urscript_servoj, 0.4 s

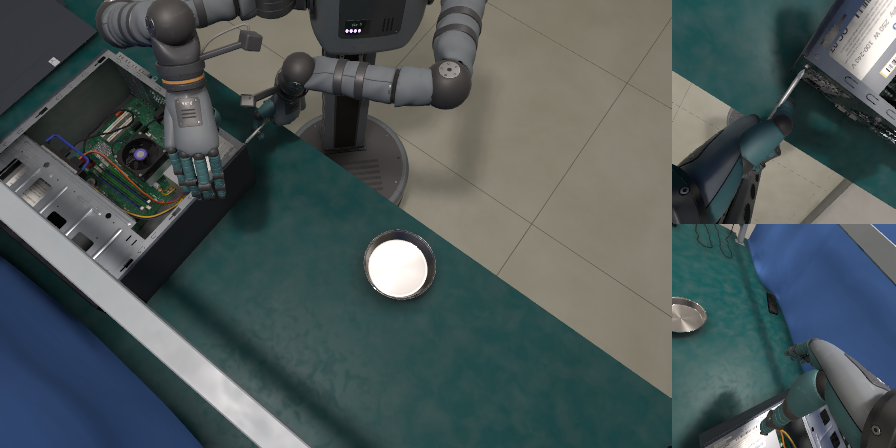R joints 97 76 -55 113 -94 98 -146, 403 -305 308, 0 0 -100, 100 0 0, 96, tips 15 -12 123, 21 106 124, 4 106 125, -13 107 122, -28 104 102. L joints 92 -16 -95 97 -78 64 -43, 159 -233 115, -72 -45 -52, -49 -19 85, 0, tips 68 -90 57, 20 -41 63, 4 -45 68, -7 -33 64, -13 -30 60. Torso joints 636. Camera 807 -176 1034, -35 7 -93, 13 99 2
servoj([1.6870, 1.3278, -0.9609, 1.9727, -1.6481, 1.7041, -2.5406]) # right
rq_move(0) # right
set_thumb([0.015, -0.012, 0.123]) # right
set_index([0.021, 0.106, 0.124]) # right
set_middle([0.004, 0.106, 0.125]) # right
set_ring([-0.013, 0.107, 0.122]) # right
set_little([-0.028, 0.104, 0.102]) # right
servoj([1.6074, -0.2713, -1.6664, 1.6882, -1.3648, 1.1240, -0.7464]) # left
rq_move(255) # left
set_thumb([0.068, -0.090, 0.057]) # left
set_index([0.020, -0.041, 0.063]) # left
set_middle([0.004, -0.045, 0.068]) # left
set_ring([-0.007, -0.033, 0.064]) # left
set_little([-0.013, -0.030, 0.060]) # left
set_torso([0.636])

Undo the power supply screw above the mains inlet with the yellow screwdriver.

servoj([1.6916, 1.3248, -0.9587, 1.9674, -1.6465, 1.7100, -2.5433]) # right
servoj([1.5835, -0.2748, -1.6464, 1.6742, -1.3712, 1.1554, -0.7502]) # left
set_thumb([0.063, -0.091, 0.057]) # left
set_index([0.021, -0.045, 0.064]) # left
set_middle([0.009, -0.036, 0.062]) # left
set_ring([-0.010, -0.035, 0.060]) # left
set_little([-0.011, -0.030, 0.060]) # left
set_torso([0.634])
